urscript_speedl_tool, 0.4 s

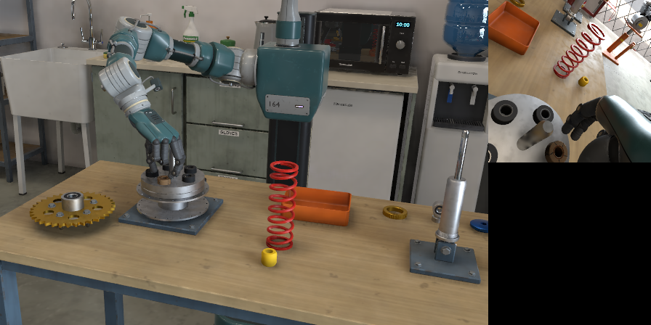R -166 412 1111, 0 100 -1, 86 0 -50, 39, tips 15 20 125, 24 74 125, 6 74 125, -10 40 67, -21 39 60. Camera 539, 1 33 94, 100 -3 0

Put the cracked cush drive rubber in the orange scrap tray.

speedl(in_tool([0.001, -0.001, 0.035, 0.00, 0.00, 0.00]), a=5)
rq_move(195)
set_thumb([0.000, 0.019, 0.000])
set_index([0.000, -0.022, 0.000])
set_middle([0.000, -0.020, 0.000])
set_ring([0.000, 0.000, 0.000])
set_little([0.000, 0.000, 0.000])
